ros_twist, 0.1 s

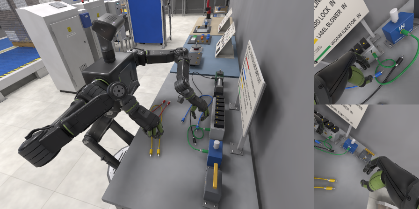R 348 -310 246, 0 0 -100, 100 -7 0, 24, tips 16 27 124, 24 66 125, 6 66 125, -10 40 66, -21 39 59. L 510 2 84, 0 0 -100, -100 7 0, 24, tips 16 -27 124, 24 -66 125, 7 -66 125, -10 -41 66, -21 -39 59. Base. Camera 542 -733 749, -28 74 -61, 95 30 -8

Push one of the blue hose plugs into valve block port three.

right_twist: {linear: {x: 0.000, y: 0.000, z: 0.000}, angular: {x: 0.00, y: 0.00, z: 0.00}}
right_gripper: {position: 0.024}
right_thumb: {thumb_x: 0.000, thumb_y: 0.000, thumb_z: 0.000}
right_index: {index_x: 0.000, index_y: 0.000, index_z: 0.000}
right_middle: {middle_x: 0.000, middle_y: 0.000, middle_z: 0.000}
right_ring: {ring_x: 0.000, ring_y: 0.000, ring_z: 0.000}
right_little: {little_x: 0.000, little_y: 0.000, little_z: 0.000}
left_twist: {linear: {x: -0.010, y: -0.031, z: -0.041}, angular: {x: 0.01, y: 0.01, z: 0.35}}
left_gripper: {position: 0.025}
left_thumb: {thumb_x: 0.000, thumb_y: 0.000, thumb_z: 0.000}
left_index: {index_x: 0.000, index_y: 0.000, index_z: 0.000}
left_middle: {middle_x: 0.000, middle_y: 0.000, middle_z: 0.000}
left_ring: {ring_x: 0.000, ring_y: 0.000, ring_z: 0.000}
left_little: {little_x: 0.000, little_y: 0.000, little_z: 0.000}
cmd_vel: {linear: {x: 0.000, y: 0.000}, angular: {z: 0.00}}
